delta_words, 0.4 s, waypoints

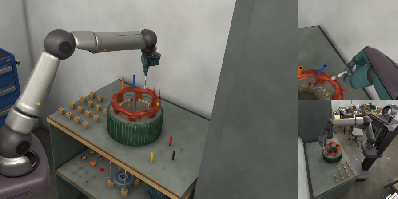R 36 675 1299, 0 100 4, 20 -4 98, 0, tips 15 38 124, 16 57 125, 7 45 65, -10 42 58, -22 41 53. Base. Camera 951, 4 54 84, 100 -7 0

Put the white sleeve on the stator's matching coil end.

R left 1 down 26t503512497i502489497m500500498r500500500l500500500
